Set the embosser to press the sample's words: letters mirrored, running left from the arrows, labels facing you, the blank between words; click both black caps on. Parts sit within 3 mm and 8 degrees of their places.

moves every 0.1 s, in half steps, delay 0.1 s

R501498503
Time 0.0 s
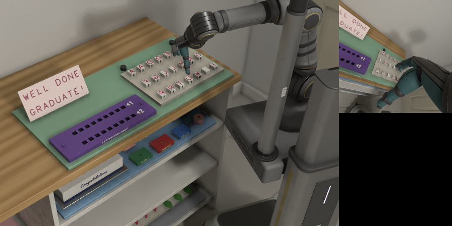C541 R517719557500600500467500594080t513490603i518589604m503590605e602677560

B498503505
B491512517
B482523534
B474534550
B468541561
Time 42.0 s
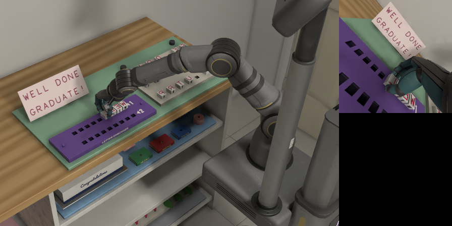C541 R455776561500600500431500573024t513520604i518556605m504556605e544694528

Rt500504500i500497500m500499500
R502498501t500501500i500500501m500500501
Rt500499500i500501500m500501500
R502496501t500498500i500502500m500502500
R501484503i500502499m500503499
R501470503t500497500i500503500m500503500
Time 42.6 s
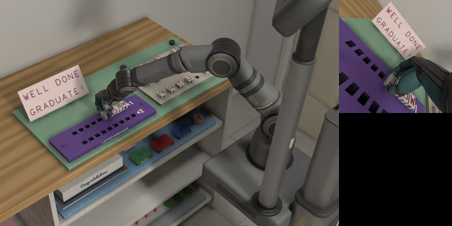C541 R455776561500600500431500573027t513518605i518558606m503558606e544694528

R507456509t500493500i500508500m500509500
R516452520t500494500i500508500
R531464539
R546478560
R564492576
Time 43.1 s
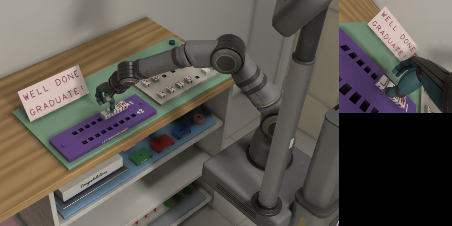C541 R458769565500600500431500573042t513511605i518566605m503567605e549690530

R572496588
R580498594
R586498596
R589498598
R594498597
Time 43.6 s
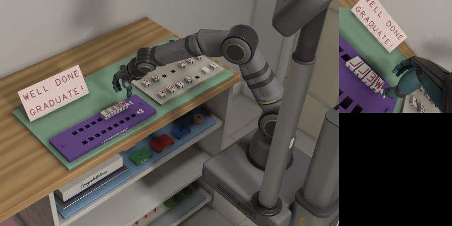C541 R473768582500600500431500573043t513511605i518567605m503567605e557686536

R598498597
R603500595
R608500595
R611500592
R617500590
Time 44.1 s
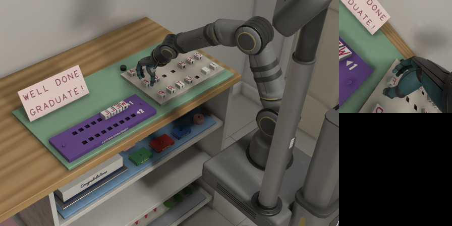C541 R493768601500600500431500573043t513511605i518567605m503567605e568683543

R619498584
R623498579
R624500576
R627504570
R625510563
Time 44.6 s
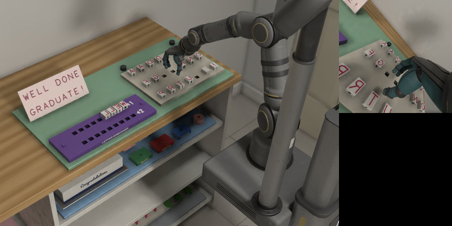C541 R517768618500600500431500573043t513511605i518567605m503567605e581682548

R624516556
R618522549e566510523
R597522538e559512520
R573518528
R543512516
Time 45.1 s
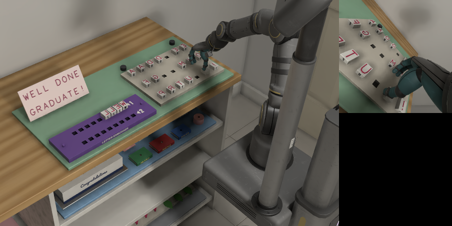C541 R540772628500600500431500573043t513511605i518567605m503567605e593684552

hold
hold
R502500501500502500500
hold
hold
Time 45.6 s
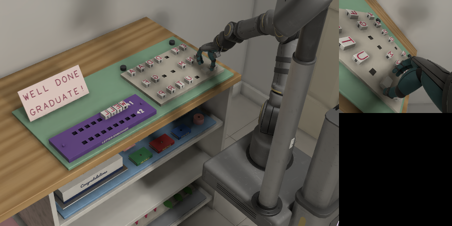C541 R544773629500600500431500573043t513511605i518567605m503567605e594685553

hold
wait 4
R498512499t500506500i500495500m500495500
R498524499
R498532499i500495500m500495500
R499530502t500505500i500495500m500495500
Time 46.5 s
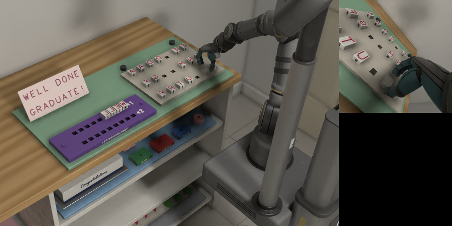C541 R544775629500600500432500573035t513515605i518563605m503563605e594685554

R499522502t500505500i500495500m500495500
Rt500505500i500495500m500495500
R500504500t500505500i500495500m500494500
Rt500500499i500495500m500495500
Rt500503499i500499499m500499499
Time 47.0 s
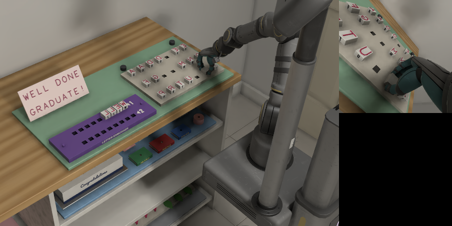C541 R544778629500600500432500573025t513519605i518557606m503557606e594686555

Rt500508498i500497499m500499499
Rt501511498i500497499m500499499
Rm500498499
Rt501508498i499495499m500497499
hold
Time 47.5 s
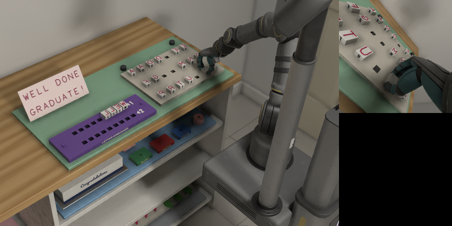C541 R544778629500600500432500573024t513521604i518557605m503557605e594686555

R499492502
R499478502
R494464500
R483454495
R462450486
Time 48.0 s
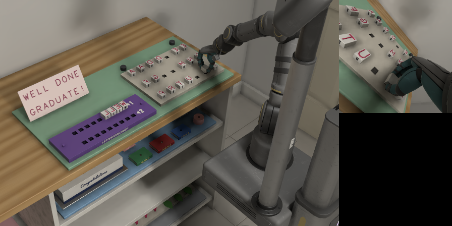C541 R543774628500600500432500573024t513520604i517557605m503557605e594685553

R438452478
R415462469
R397478461
R386490452
R380496444
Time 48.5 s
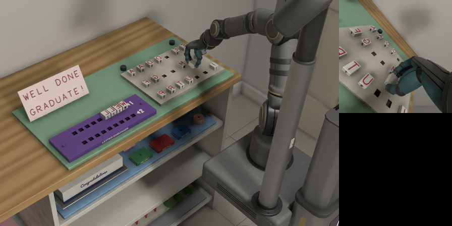C541 R526767622500600500432500573024t513520604i517557605m503557605e585682549

R378498439
R379498432
R381500427t500507499i500495499
R383500421
R385500417
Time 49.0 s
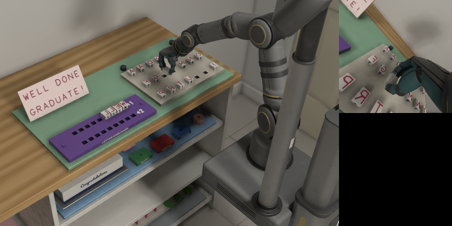C541 R502767609500600500432500573024t513520604i517557605m503557605e572683545

R388500415
R392498410
R398498408
R402498407
R407498407
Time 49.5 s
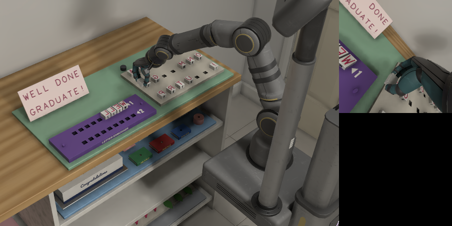C541 R480767591500600500432500573024t513520604i517557605m503557605e561685539

R411500407
R415500406
R419500408
R423500409
R427502411
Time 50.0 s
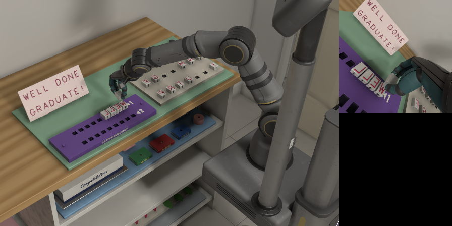C541 R463767572500600500432500573024t513520604i517557605m503557605e551689533

R430510412
R441514423
R454516440
R470512462
R484508480
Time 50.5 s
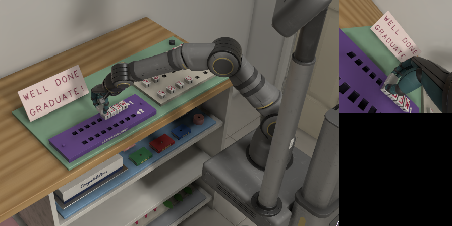C541 R451770558500600500432500573024t513520604i517557605m503557605e543695528

hold
hold
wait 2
R501504503
R502508505
R502512505
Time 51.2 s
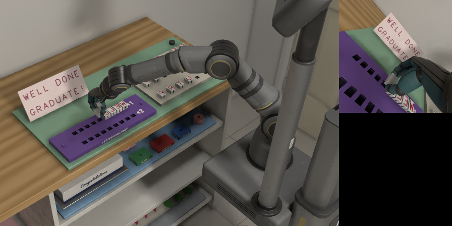C541 R450771557500600500432500573024t513520604i517557605m503557605e542696527

R500514504
R501514503
R502514501
R502514501
R502514501
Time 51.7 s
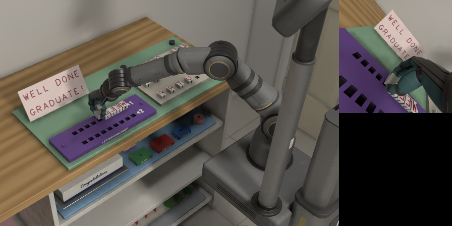C541 R450774557500600500432500573024t513520604i517557605m503557605e542696527

R501514503t499508499
R501514503
R501514503
R501512503
hold
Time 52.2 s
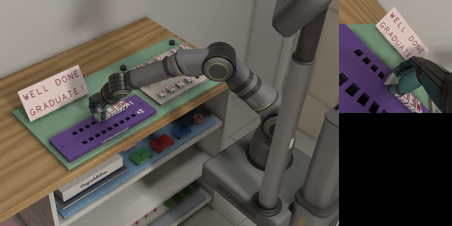C541 R450777557500600500432500573024t512520605i517557605m503557605e541697527

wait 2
Rt500504499i500498499m500499499
R501500503t500499500i500499500m500500501
Ri500501500m500501500
R502496501t500498500i500502500m500502500
R502484501t500498500i500503500m500503500
R501470503t500497500i500503500m500503500
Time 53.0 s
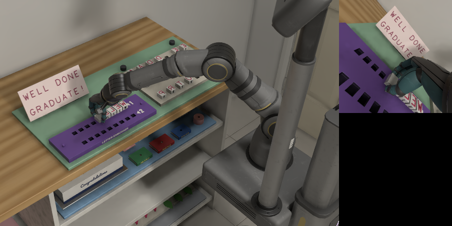C541 R450777557500600500432500573028t512518605i517558605m503559605e541697527

R504456512t500493500i500508500m500508500
R508452527t501494500i500508500
R516460556i500506500m500506500
R522472583
R530484606
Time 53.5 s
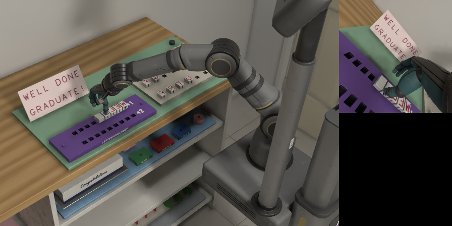C541 R452769564500600500432500573043t513511605i518567605m503567605e544695530

R536494617
R543498626
R547498628
R553498628
R555498627
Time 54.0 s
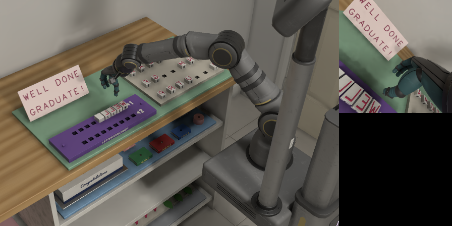C541 R460768588500600500432500573043t513511605i518567605m503567605e548695541

R561500625
R561500623
R565498620
R567498619e538514564
R571504616
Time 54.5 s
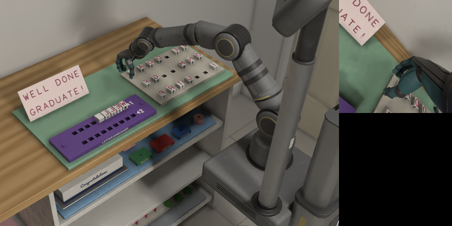C541 R472768613500600500432500573043t513511605i518567605m503567605e554697553

R572510612
R573516606
R570520598
R559522581
R546518560
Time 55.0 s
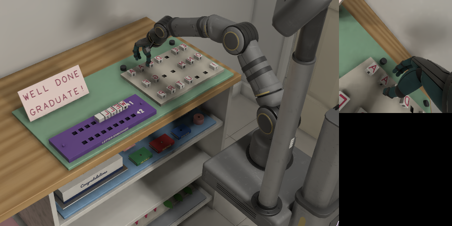C541 R487771634500600500432500573043t513511605i518567605m503567605e561702564

R528512536
hold
hold
hold
hold
R500510500t500507500i500495500m500495500
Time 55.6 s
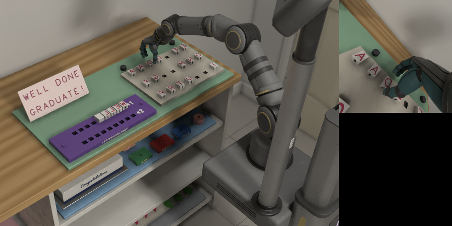C541 R490773638500600500432500573043t513511605i518567605m503567605e562703567

R501522498
R501530498t500507500i500495500m500495500
R501528498t500506500i500495500m500495500
R503520499t500505500i500495500m500495500
R502510501t500505500i500495500m500495500
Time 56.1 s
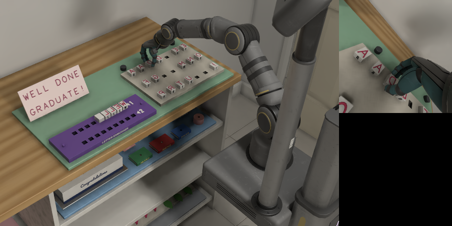C541 R490778638500600500432500573027t513519605i517560605m503560605e562704568

Rt500500499i500495500m500495500
Ri500499500m500494500
Rt500506498i500498499m500499499
Rt501512498i500497499m500500499
hold
Rt500510498i500496499m500498499
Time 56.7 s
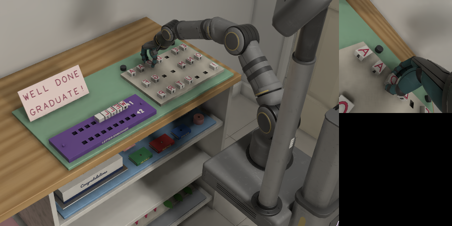C541 R490778638500600500432500573024t513521604i518558605m503558605e562705568

Rt500508498
Ri500495499
R499492502
R500478500
R495462496
R488452486
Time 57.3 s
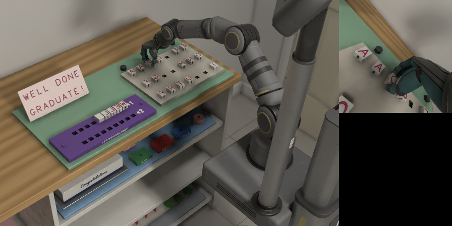C541 R490776638500600500432500573024t513521604i518557605m503558605e562704567

R474452468
R456454445
R440464421500498500500
R428476403
R423488392
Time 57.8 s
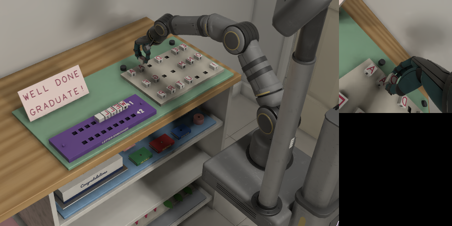C541 R481767626500600500431500573024t513521604i518557605m503558605e558699560

R422496385
R424498382
R425500378
R429498375
R433500370
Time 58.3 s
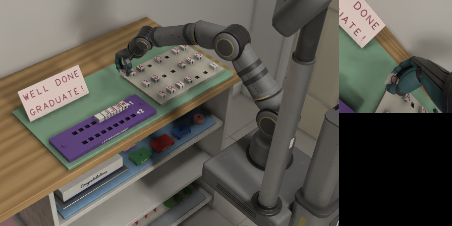C541 R465767602500600500431500573024t513521604i518557605m503558605e550696548

R437500370
R442500368
R445498367
R449498366e477504447
R453502368e478506450
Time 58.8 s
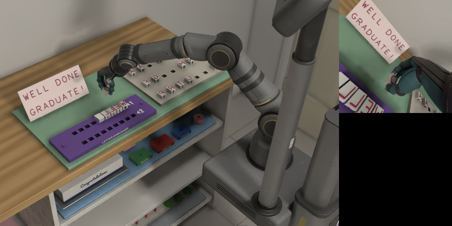C541 R453767575500600500431500573024t513521604i518557605m503558605e544696536

R460510373
R467514387
R477516410
R485512442
R493508469
